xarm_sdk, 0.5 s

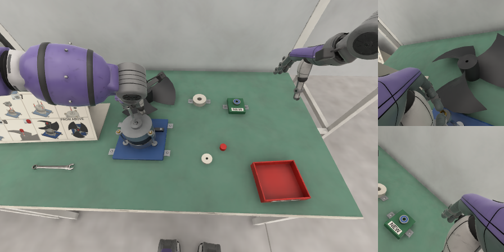R 527 -265 209, 0 0 -100, 97 23 0, 96, tips 15 -12 123, 21 106 124, 4 106 125, -13 107 122. L 476 215 93, 1 -8 -100, -63 -77 5, 0, tips 17 -34 106, 19 -55 108, 7 -45 66, -10 -41 58. Base. Head 4 55. Camera 114 5 536, 57 4 -82, 8 -100 0
right.set_servo_cartesian([527.3, -265.3, 209.3, 179.9, -0.1, 103.1])
right.set_gripper_position(850)
right.move_thumb(15.0, -12.1, 123.0)
right.move_index(21.1, 105.7, 124.2)
right.move_middle(3.9, 106.4, 125.3)
right.move_ring(-12.6, 106.8, 121.6)
left.set_servo_cartesian([475.8, 214.6, 93.3, 176.9, -3.5, -39.2])
left.set_gripper_position(2)
left.move_thumb(17.3, -34.3, 106.4)
left.move_index(19.2, -54.6, 107.7)
left.move_middle(6.6, -44.5, 65.8)
left.move_ring(-9.8, -41.4, 58.1)
base.move(0.0, 0.0, 0.0)
head.move(4.3, 55.1)

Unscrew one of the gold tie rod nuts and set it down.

right.set_servo_cartesian([527.6, -265.2, 209.1, 179.9, -0.1, 103.1])
right.move_thumb(14.9, -12.0, 123.1)
right.move_index(21.1, 105.6, 124.2)
right.move_middle(3.9, 106.3, 125.3)
right.move_ring(-12.6, 106.7, 121.6)
left.set_servo_cartesian([472.8, 212.2, 93.5, 177.1, -3.0, 11.1])
left.set_gripper_position(0)
left.move_thumb(18.4, -36.7, 104.9)
left.move_index(19.7, -51.6, 105.9)
left.move_middle(6.6, -44.6, 65.7)
left.move_ring(-9.8, -41.4, 58.0)
